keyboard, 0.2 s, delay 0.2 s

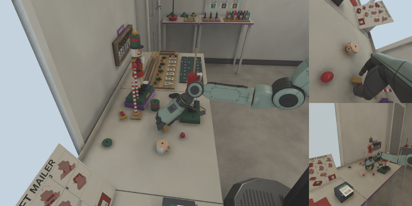R 31 702 723, -21 92 33, -84 0 -54, 22, tips 19 28 149, 20 85 150, 8 52 90, -13 48 80. Base. Camera 739, -2 61 80, 100 3 0

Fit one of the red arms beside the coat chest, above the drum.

> x1 thumb 0 2 0 index 0 -2 0
